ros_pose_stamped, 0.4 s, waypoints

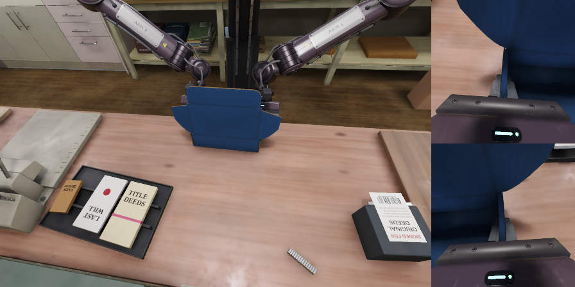R 426 -217 832, 63 -14 -76, -19 -98 2, 9. L 468 -1 831, 63 -12 -77, -20 -98 -1, 9. Base. Camera 908 -124 1390, -60 -4 -80, 3 100 -7
right_pose: {position: {x: 0.4255, y: -0.2169, z: 0.8315}, orientation: {x: 0.935, y: -0.088, z: 0.341, w: 0.041}}
right_gripper: {position: 0.0090}
left_pose: {position: {x: 0.4683, y: -0.0010, z: 0.8306}, orientation: {x: 0.935, y: -0.096, z: 0.339, w: 0.027}}
left_gripper: {position: 0.0090}
base: {forward: 0.0000, left: 0.0000, turn_left: 0.000}

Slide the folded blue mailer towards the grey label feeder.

right_pose: {position: {x: 0.4246, y: -0.2146, z: 0.8325}, orientation: {x: 0.935, y: -0.084, z: 0.341, w: 0.044}}
right_gripper: {position: 0.0071}
left_pose: {position: {x: 0.4687, y: 0.0028, z: 0.8312}, orientation: {x: 0.934, y: -0.097, z: 0.342, w: 0.025}}
left_gripper: {position: 0.0067}
base: {forward: 0.0025, left: -0.0104, turn_left: 0.011}
